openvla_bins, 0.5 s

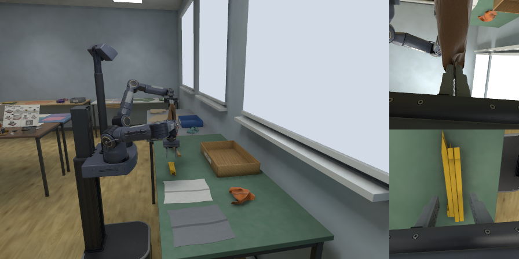R -159 186 1629, 0 97 24, -98 4 -19, 49. L -180 -199 1871, 18 54 -82, 98 -4 19, 2. Base. Camera 688, 0 -97 -25

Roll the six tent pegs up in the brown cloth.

129 115 137 161 126 133 121 128 128 128 128 128 128 0 128 128 128
